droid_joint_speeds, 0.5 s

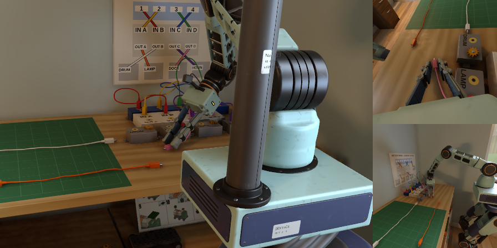R joints 1 65 -24 78 54 87 21, 511 23 26, -28 67 -68, 92 39 0, 22. Torso joints 350. Base. Camera -597 453 501, 87 -37 -34, -37 -93 6

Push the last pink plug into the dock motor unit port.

[0.00, 0.01, 0.00, -0.01, 0.00, -0.01, 0.00, 0.91, 0.000, 0.000, 0.000, 0.000]
